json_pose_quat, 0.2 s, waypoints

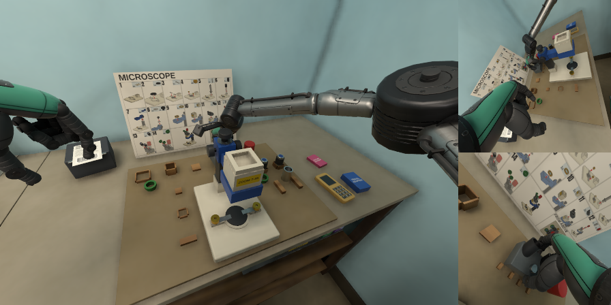R 678 -149 54, -4 -21 -98, 97 24 -9, 53, tips 16 12 124, 23 80 125, 6 80 125, -10 42 57, -22 41 51. L 430 163 262, 0 1 -100, -66 75 0, 34, tips 15 -13 124, 15 -80 126, 6 -44 74, -10 -40 66, -21 -39 59. Base. Head -14 26. Camera 182 -23 442, 76 -22 -61, -24 -97 5
{"right": {"position": [0.678, -0.149, 0.054], "rotation": [0.049, 0.610, 0.785, -0.097], "gripper": 0.053, "thumb": [0.016, 0.012, 0.124], "index": [0.023, 0.080, 0.125], "middle": [0.006, 0.080, 0.125], "ring": [-0.010, 0.042, 0.057], "little": [-0.022, 0.041, 0.051]}, "left": {"position": [0.430, 0.163, 0.262], "rotation": [0.003, -0.355, 0.935, 0.003], "gripper": 0.034, "thumb": [0.015, -0.013, 0.124], "index": [0.015, -0.080, 0.126], "middle": [0.006, -0.044, 0.074], "ring": [-0.010, -0.040, 0.066], "little": [-0.021, -0.039, 0.059]}, "base": [0.000, 0.000, 0.000], "head": [-0.250, 0.452]}

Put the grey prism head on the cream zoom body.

{"right": {"position": [0.677, -0.149, 0.062], "rotation": [0.048, 0.610, 0.785, -0.095], "gripper": 0.038, "thumb": [0.016, 0.038, 0.120], "index": [0.022, 0.066, 0.123], "middle": [0.006, 0.067, 0.122], "ring": [-0.010, 0.042, 0.056], "little": [-0.021, 0.041, 0.051]}, "left": {"position": [0.430, 0.162, 0.262], "index": [0.015, -0.081, 0.126]}, "head": [-0.249, 0.453]}
